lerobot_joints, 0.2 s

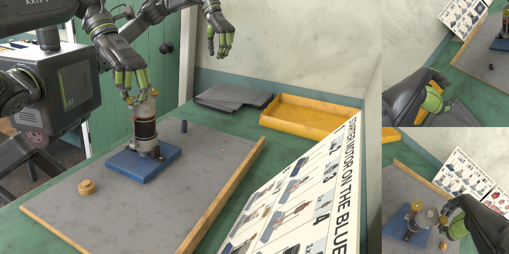R joints 145 49 -106 115 96 -94 80, 411 -213 207, 0 0 -100, 94 -34 0, 23, tips 15 28 124, 24 66 125, 6 66 125, -10 41 57, -22 42 51. L joints -41 138 62 76 129 -69 -10, 529 211 239, 0 0 -100, -76 65 0, 33, tips 15 -23 125, 24 -70 125, 6 -71 125, -10 -40 66, -22 -39 59. Torso joints 255. Base. Camera 678 -728 427, -21 87 -46, 96 26 5
{"right_j1.pos": 145.2, "right_j2.pos": 48.9, "right_j3.pos": -106.4, "right_j4.pos": 115.5, "right_j5.pos": 96.3, "right_j6.pos": -94.1, "right_j7.pos": 80.1, "right_grip.pos": 24, "right_thumb_x.pos": 14.5, "right_thumb_y.pos": 28.2, "right_thumb_z.pos": 124.1, "right_index_x.pos": 23.9, "right_index_y.pos": 66.2, "right_index_z.pos": 124.7, "right_middle_x.pos": 6.1, "right_middle_y.pos": 66.5, "right_middle_z.pos": 125.0, "right_ring_x.pos": -9.8, "right_ring_y.pos": 41.4, "right_ring_z.pos": 56.7, "right_little_x.pos": -21.9, "right_little_y.pos": 42.2, "right_little_z.pos": 51.0, "left_j1.pos": -40.8, "left_j2.pos": 138.5, "left_j3.pos": 62.4, "left_j4.pos": 76.5, "left_j5.pos": 128.8, "left_j6.pos": -69.4, "left_j7.pos": -10.3, "left_grip.pos": 34, "left_thumb_x.pos": 15.1, "left_thumb_y.pos": -23.0, "left_thumb_z.pos": 124.5, "left_index_x.pos": 23.8, "left_index_y.pos": -70.1, "left_index_z.pos": 125.3, "left_middle_x.pos": 6.4, "left_middle_y.pos": -70.9, "left_middle_z.pos": 125.4, "left_ring_x.pos": -9.8, "left_ring_y.pos": -40.2, "left_ring_z.pos": 65.8, "left_little_x.pos": -21.6, "left_little_y.pos": -39.3, "left_little_z.pos": 59.3, "t1.pos": 255.0, "forward.pos": 0.0, "left.pos": 0.0, "turn_left.pos": 0.0}

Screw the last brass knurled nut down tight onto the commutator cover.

{"right_j1.pos": 142.0, "right_j2.pos": 56.8, "right_j3.pos": -102.7, "right_j4.pos": 115.8, "right_j5.pos": 98.9, "right_j6.pos": -84.5, "right_j7.pos": 54.3, "right_grip.pos": 28, "right_thumb_x.pos": 14.5, "right_thumb_y.pos": 25.2, "right_thumb_z.pos": 124.1, "right_index_x.pos": 23.8, "right_index_y.pos": 66.7, "right_index_z.pos": 124.8, "right_middle_x.pos": 6.1, "right_middle_y.pos": 68.0, "right_middle_z.pos": 124.9, "right_ring_x.pos": -10.0, "right_ring_y.pos": 41.4, "right_ring_z.pos": 56.9, "right_little_x.pos": -21.9, "right_little_y.pos": 42.2, "right_little_z.pos": 52.0, "left_j1.pos": -40.8, "left_j2.pos": 138.4, "left_j3.pos": 62.3, "left_j4.pos": 76.6, "left_j5.pos": 128.7, "left_j6.pos": -69.3, "left_j7.pos": -10.3, "left_grip.pos": 34, "left_thumb_x.pos": 15.2, "left_thumb_y.pos": -23.1, "left_thumb_z.pos": 124.5, "left_index_x.pos": 23.6, "left_index_y.pos": -70.4, "left_index_z.pos": 125.3, "left_middle_x.pos": 6.4, "left_middle_y.pos": -71.2, "left_middle_z.pos": 125.7, "left_ring_x.pos": -9.8, "left_ring_y.pos": -40.8, "left_ring_z.pos": 64.9, "left_little_x.pos": -21.2, "left_little_y.pos": -39.4, "left_little_z.pos": 58.5, "t1.pos": 255.8, "forward.pos": 0.0, "left.pos": 0.0, "turn_left.pos": 0.0}
